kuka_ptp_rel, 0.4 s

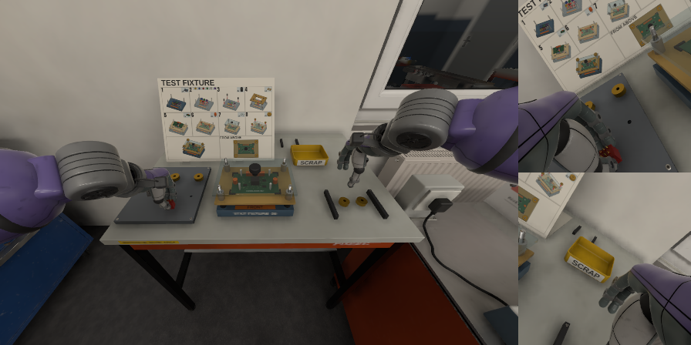R joints 139 62 -106 116 62 -66 66, 555 -238 102, 0 0 -100, 100 -8 0, 55, tips 15 11 124, 24 82 126, 7 82 126, -10 40 66. L joints 111 69 -84 128 48 -75 73, 500 242 51, 0 0 -100, -99 -14 0, 11, tips 15 -34 124, 24 -60 126, 6 -60 125, -10 -41 58. Torso joints 318. Base. Head 0 40. Camera 200 0 408, 76 0 -65, 0 -100 0

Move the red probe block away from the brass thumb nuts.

R: PTP_REL {A1 0.01, A2 0.03, A3 0.00, A4 0.05, A5 -0.01, A6 -0.01, A7 0.01}
R: GRIP(55.0)
L: PTP_REL {A1 -1.47, A2 -0.05, A3 -0.60, A4 0.76, A5 -1.91, A6 0.71, A7 0.85}
L: GRIP(0.0)
